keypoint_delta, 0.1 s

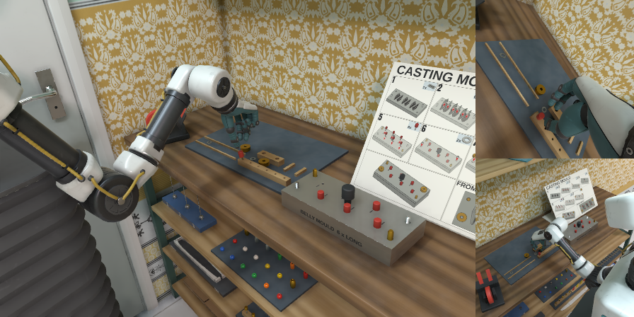R -39 436 895, 8 100 2, 41 -5 91, 23, tips 15 28 125, 23 66 126, 6 66 126, -10 40 66, -21 39 59. Base. Camera 522, -5 48 87, 99 10 0

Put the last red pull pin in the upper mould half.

R494512501512500502508499494t500501500i500500500m500500500r500500500l501500499 B500500500
